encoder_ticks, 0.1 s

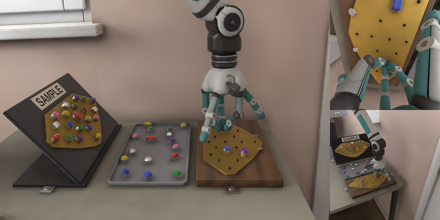R joints -21 72 63 0 45 -112, 677 234 783, 0 0 -100, -68 73 0, 5, tips 0 -9 145, 107 -35 134, 8 9 146, -6 9 146, -104 -34 136. Torso joints 758. Base. Camera 598 -587 1100, -8 95 -31, 100 6 -5
1812,2870,2767,2045,2556,772,5,0,-9,145,107,-35,134,8,9,146,-6,9,146,-104,-34,136,758,0,0,2048

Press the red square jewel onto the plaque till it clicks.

1811,2824,2830,2045,2537,756,7,0,-9,144,109,-36,133,8,10,146,-6,10,146,-108,-35,134,758,0,0,2048
